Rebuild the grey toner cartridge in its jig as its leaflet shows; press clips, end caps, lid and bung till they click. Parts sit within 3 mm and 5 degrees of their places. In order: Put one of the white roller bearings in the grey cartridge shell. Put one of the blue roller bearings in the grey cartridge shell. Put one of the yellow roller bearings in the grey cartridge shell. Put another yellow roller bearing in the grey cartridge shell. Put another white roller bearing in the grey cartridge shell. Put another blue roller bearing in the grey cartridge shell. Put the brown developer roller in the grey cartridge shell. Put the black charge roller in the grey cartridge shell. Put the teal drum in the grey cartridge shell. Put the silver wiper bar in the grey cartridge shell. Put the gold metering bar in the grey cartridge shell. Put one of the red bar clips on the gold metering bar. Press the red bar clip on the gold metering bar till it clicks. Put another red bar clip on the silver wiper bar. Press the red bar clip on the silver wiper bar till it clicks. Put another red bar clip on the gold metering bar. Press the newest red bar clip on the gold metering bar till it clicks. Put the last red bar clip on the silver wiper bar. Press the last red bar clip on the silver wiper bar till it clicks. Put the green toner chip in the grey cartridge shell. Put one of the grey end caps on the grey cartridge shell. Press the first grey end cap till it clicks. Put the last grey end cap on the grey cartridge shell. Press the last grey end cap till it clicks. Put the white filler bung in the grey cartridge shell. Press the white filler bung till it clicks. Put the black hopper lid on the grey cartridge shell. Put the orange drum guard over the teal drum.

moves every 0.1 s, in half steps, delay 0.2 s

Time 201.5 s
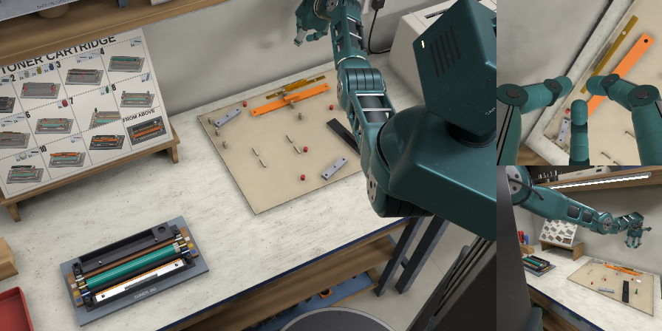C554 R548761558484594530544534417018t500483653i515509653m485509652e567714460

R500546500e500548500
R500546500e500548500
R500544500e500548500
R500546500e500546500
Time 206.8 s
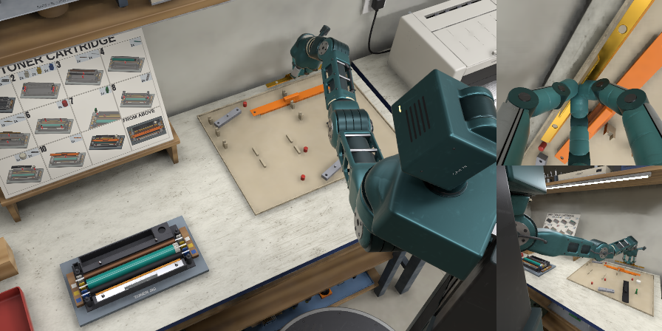C554 R547794558484594530544534417000t500490653i506504652m494504652e567744460

R500462500e500464500
R500468500e500466500
R500468500e501468498
R500466500e501468498
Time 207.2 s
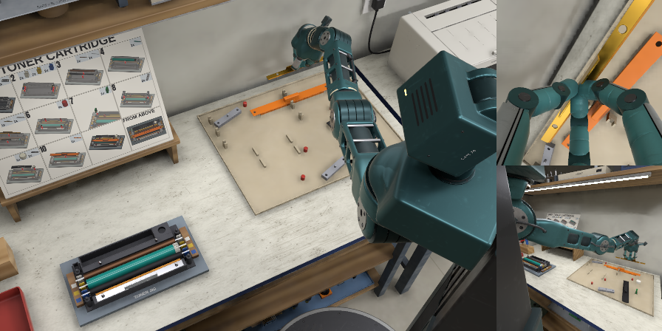C554 R547785558484594530544534417000t500490653i506504652m494504652e567736460

R501466498e501466498
R500462497e501462498
R500460500e500458500
R500462500e500460500
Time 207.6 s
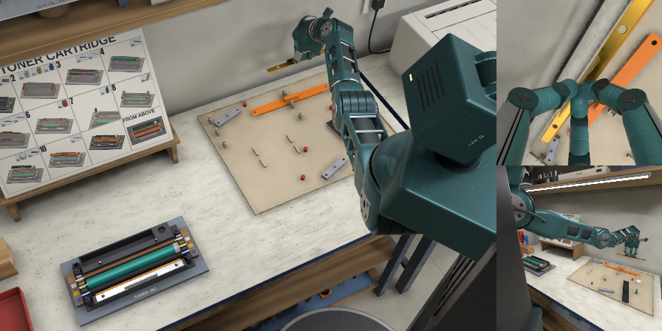C554 R547778558484594530544534417000t500490653i506504652m494504652e567729460

R500464500e500462500
R500464500e500462500
R500472500e500462500
R500484500e500474500
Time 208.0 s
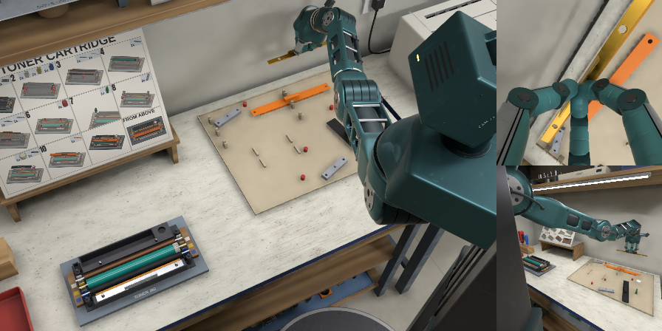C554 R547770558484594530544534417000t500490653i506504652m494504652e567721460

Re501488498
hold
hold
hold
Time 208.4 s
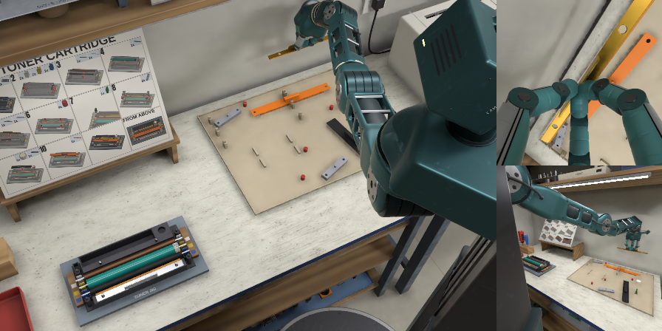C554 R547766558484594530544534417000t500490653i506504652m494504652e567715460

R497498498500498500500
R485492487500488500500
R468488472498476499500
R446492451498462499500
R429498431498450499500
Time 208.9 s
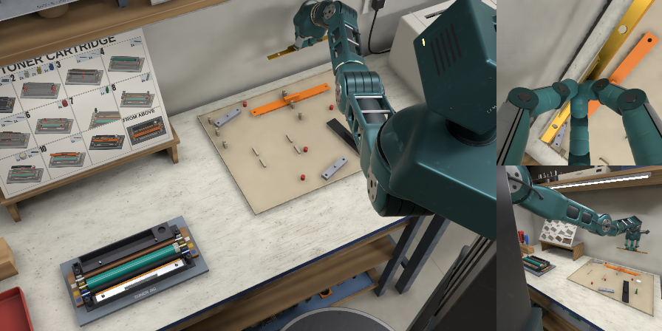C554 R546766558484594530545534418000t500490653i506504652m494504652e567716459

R422508416497442498500
R424512410497440498500
R432516406497440498500
R439518404497438498500
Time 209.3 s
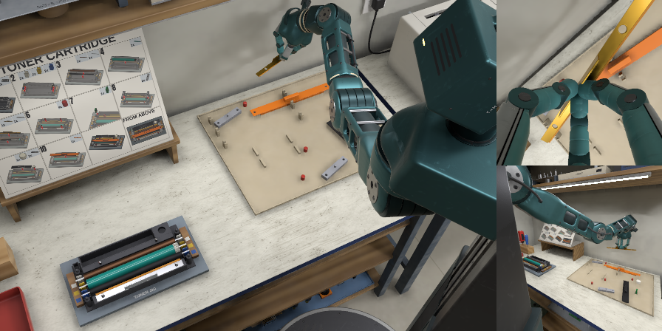C554 R532766544476595522572532439000t500490653i506504652m494504652e564725455

R447518402497438498500
R456518401497438498500
R464518400497438498500
R470518402497440498500
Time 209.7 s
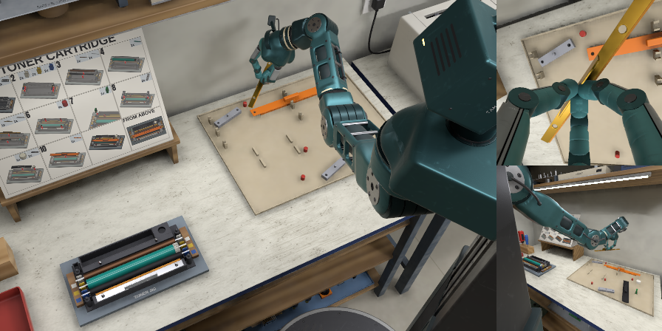C554 R518770524472595509592530476000t500490653i506504652m494504652e560733450

R480518404498440496500
R485516408500440497500
R478516418508442503500
R464516430516446509500
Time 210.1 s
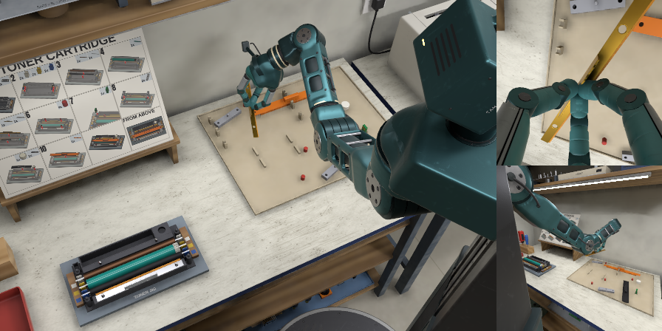C554 R511773505473596497595528512000t500490653i506504652m494504652e557738445

R450514446525452513500
R439514461533456516500
R441514472540460517500
R450516481542462513500
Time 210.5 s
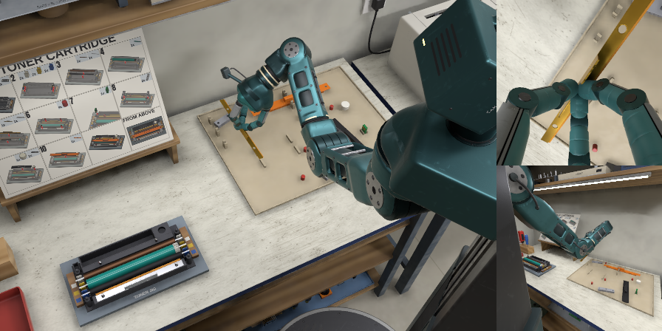C554 R504777488470595497579526556000t500490653i506504652m494504652e553744439

R463516493544464507500
R476516505548466502500
R488516516550466496500
R495516524550468492500
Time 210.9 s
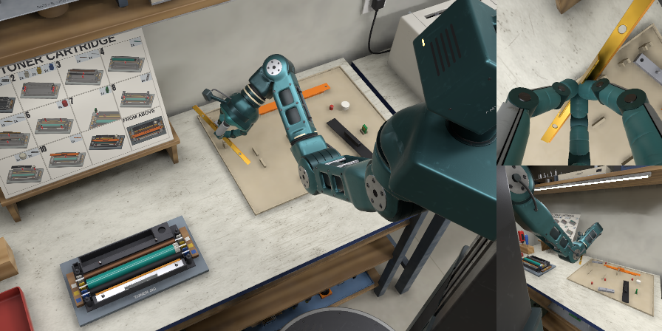C554 R493780484461591514559513579000t500490653i506504652m494504652e549750431

R503512530548468488500
R509512531549468484500
R515510531547468480500
R519506531544468477500
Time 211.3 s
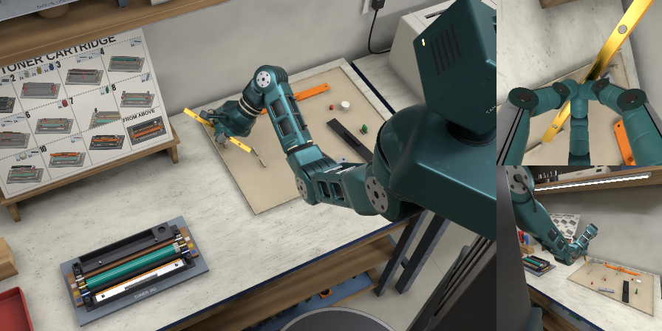C554 R491783490459583539535475590000t500490653i506504652m494504652e548752427

R523504529542466473500
R524504528540466469500
R527502524536466467500
R531502522533466465500
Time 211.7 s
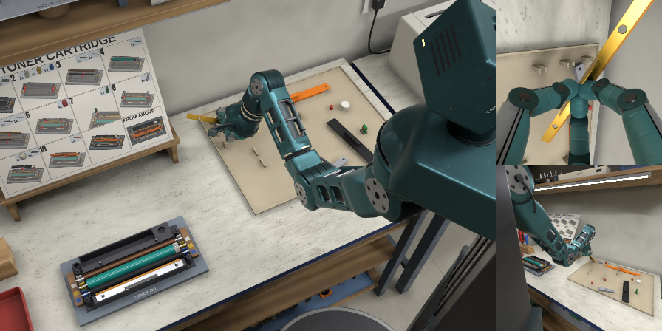C554 R495785497461574555506443582000t500490653i506504652m494504652e547754425

R533502519528464461500
R535500516525464459500
R536498511523464458500
R537500507520464455500
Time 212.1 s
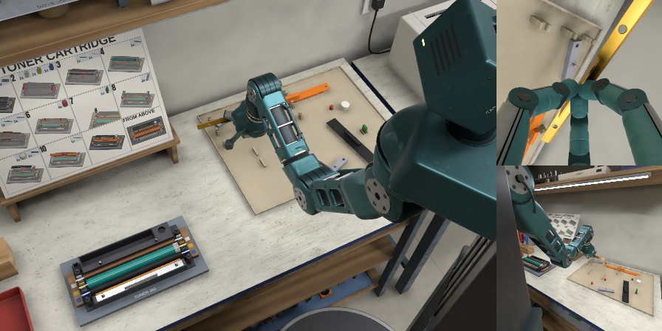C554 R502785502465570562469429563000t500490653i506504652m494504652e547755423

R539498504514466453500
R540498499510466453500
R542496493508466451500
R541496488505466449500
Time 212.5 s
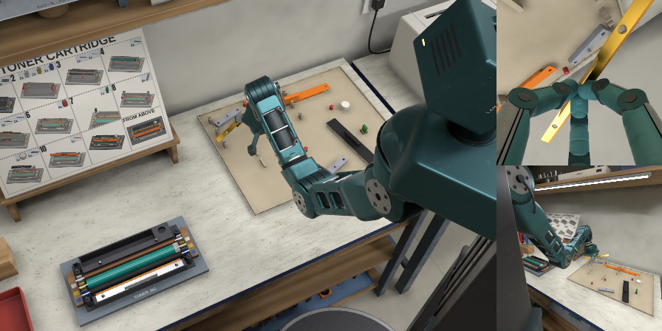C554 R511785504471572563432438540000t500490653i506504652m494504652e547756421

R540496482499468450500
R538496475496468450500
R529496467494466451500
R519496457490464453500
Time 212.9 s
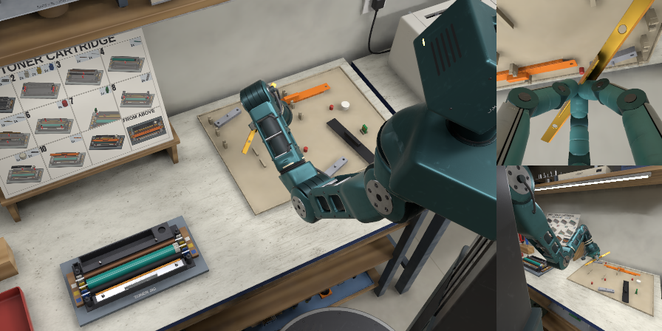C554 R520784501483580558407467518000t500490653i506504652m494504652e546757419

R504498446484462457500
R491502437481458462500
R471506427479454468500
R455510418479450475500
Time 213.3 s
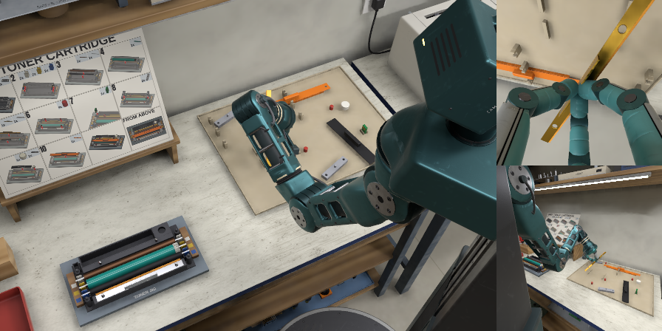C554 R524784492497587548400501493000t500490653i506504652m494504652e545759414

R440512412477448481500
R431514408476448485500
R425514406478446486500
R422512406478446489500
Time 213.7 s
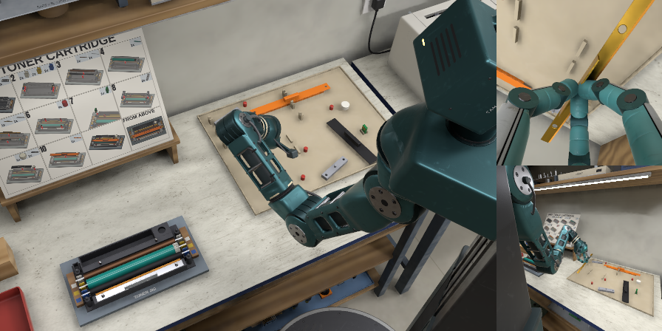C554 R515786474500594533411516457000t500490653i506504652m494504652e543761406

R420510405477446491500
R420506405479446492500
R422504404480448490500
R418500406481448491500
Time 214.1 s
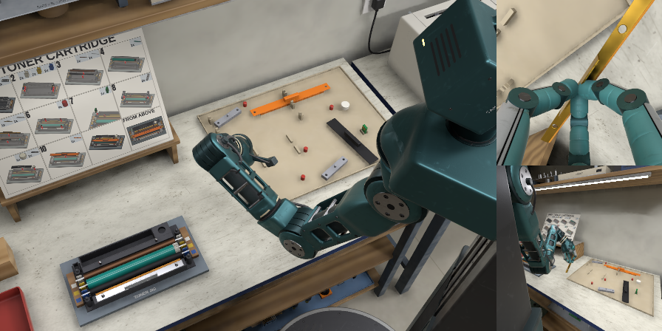C554 R498789454499599517437513423000t500490653i506504652m494504652e539762399

R409492417486444495500
R401486428491442499500
R396482432494442501500
R394480431496444502500
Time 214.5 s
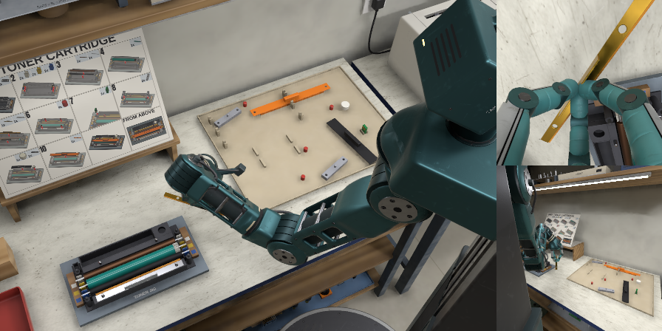C554 R480789435501600505473505404000t500490653i506504652m494504652e531759394

R394480431498448503500
R397486430497452500500
R405506434497454500500
R417526440496458502500
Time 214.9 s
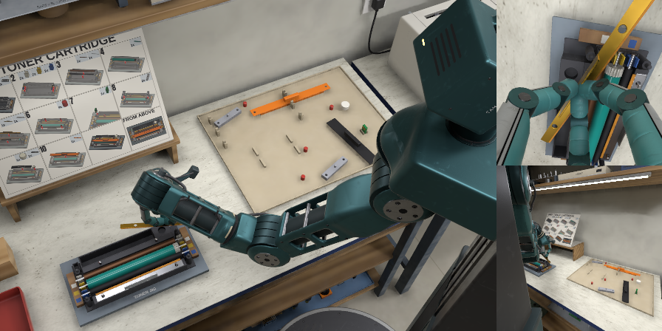C554 R460785422501600502510502400000t500490653i506504652m494504652e519752390

R447540461498470503500
R475540484498484503500
R491528499
hold
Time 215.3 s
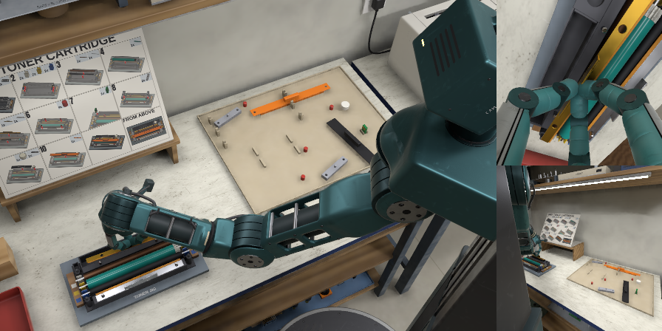C554 R440789408501600500543500410000t500490653i506504652m494504652e511746386

R500500503500500503500
hold
hold
R500502500509500504500
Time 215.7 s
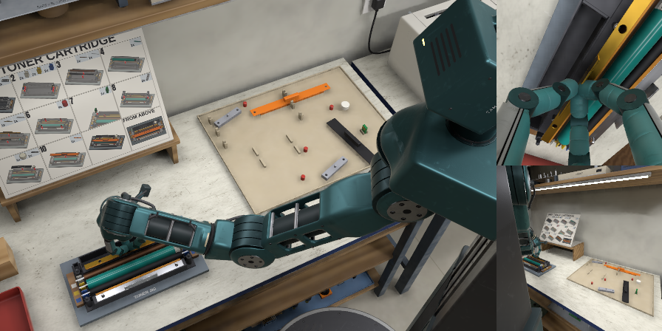C554 R439793408500600500545500411000t500490653i506504652m494504652e512746386

R500504500517500507500
R500508497517500507500
R500508497513500507500
R501512498508500503500
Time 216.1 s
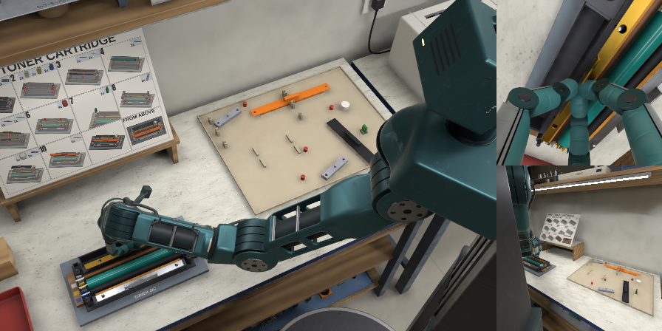C554 R439793408497600506545507411000t500490653i506504652m494504652e513748384

R500512500
R500512500
R500510500
hold
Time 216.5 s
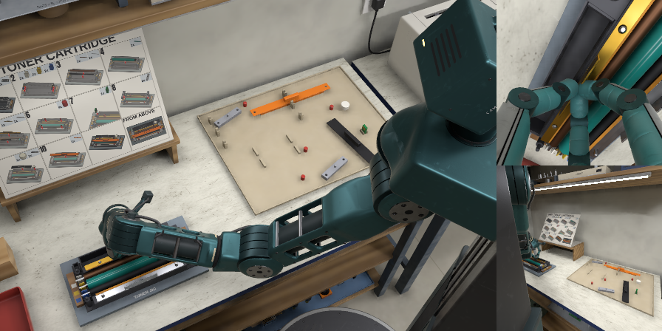C554 R438795408494599512545514412000t500490653i506504652m494504652e515750382

hold
hold
Rt500509495i491495495m508495495
Rt500504497i498499497m502499497
Rt500497499i504502500m496503500
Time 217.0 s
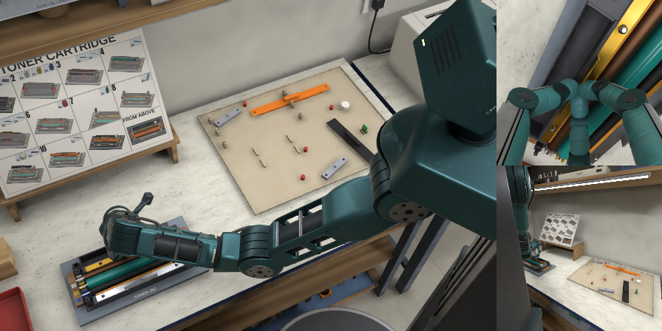C554 R438797408494599512545514412000t500490653i506504652m494504652e515750382

R500500500t500495500i507504501m493504501
Rt500495500i507504502m493504502
Rt500497500i505503501
Rt500499500i501501500m499501500
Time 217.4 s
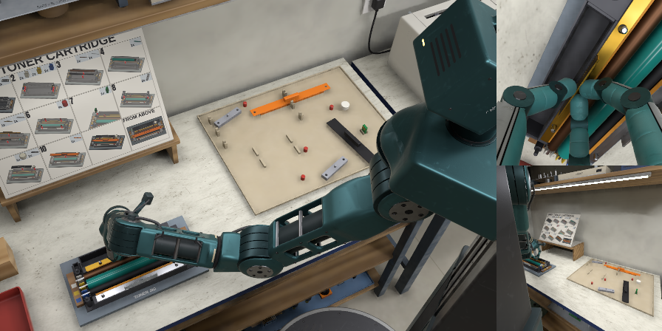C554 R438797408494599512545514412007t500487653i510505652m490506651e515750382

hold
Rt500501500
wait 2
R502490501
R505478504
R525468516498504499500
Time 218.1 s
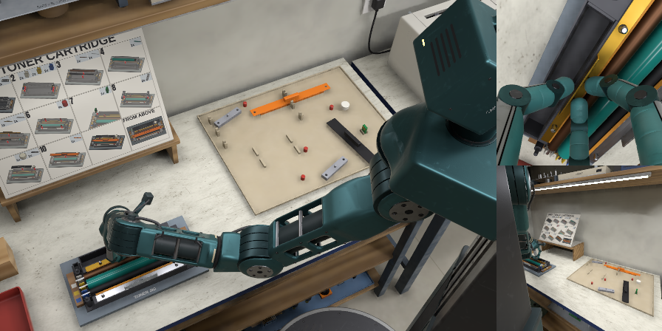C554 R438797408494599512545514412014t500485653i514508653m487508652e515750382

R553468533498506499500
R577480551498510499500
R594494561497512498500
R601500566497512498500
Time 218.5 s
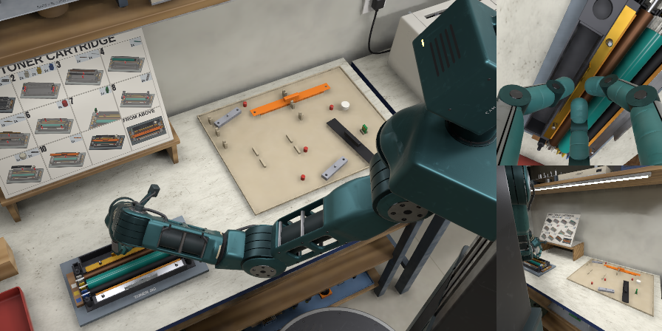C554 R444791411495599512543513411014t500485653i514508653m487508652e519752384

R602502567497514498500
R603504565497516498500
R605502564497516498500
R605502564498514496500
